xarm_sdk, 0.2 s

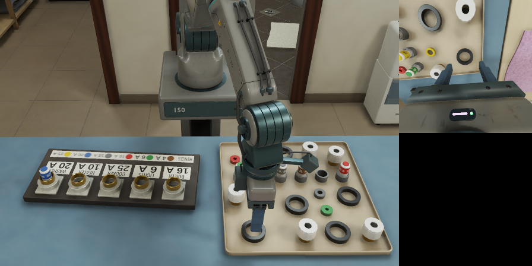R 632 101 77, 1 -1 -100, 100 -3 1, 64. Base. Camera 1145 -11 710, -77 0 -64, 1 100 -1
arm.set_servo_cartesian([631.7, 100.5, 76.7, 179.4, 0.4, 88.2])
arm.set_gripper_position(491)
base.move(0.0, 0.0, 0.0)

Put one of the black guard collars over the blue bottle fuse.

arm.set_servo_cartesian([630.8, 102.6, 58.5, 179.4, 0.4, 88.2])
